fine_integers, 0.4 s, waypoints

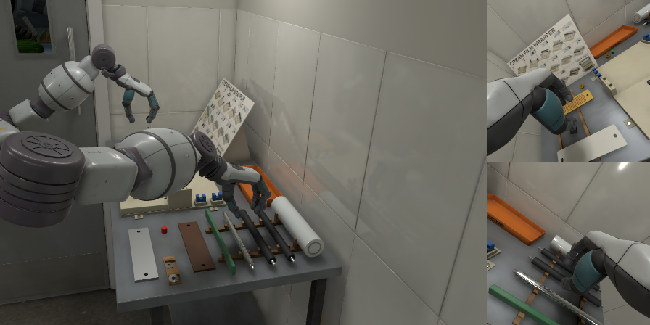R 862 -133 887, 20 2 -98, 97 12 20, 31, tips 21 32 153, 34 84 154, 9 83 154. L 623 473 971, 0 0 -100, -100 -1 0, 41, tips 21 -28 153, 33 -89 154, 9 -89 154. Base. Camera 523 -1140 1476, 28 88 -39, 96 -28 5
86153,-13347,88706,19875,22405,2305,3086,2146,3235,15298,3381,8389,15442,922,8334,15388,62333,47316,97119,22353,-22070,-28,4062,2089,-2763,15297,3316,-8863,15408,856,-8867,15420,0,0,0

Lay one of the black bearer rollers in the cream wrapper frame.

86689,-16532,88625,20951,21187,2228,3087,2161,3157,15300,3384,8466,15440,921,8262,15385,62321,47324,97057,22352,-22066,-49,4056,2100,-2739,15300,3316,-8801,15406,855,-8871,15416,-4,4,3
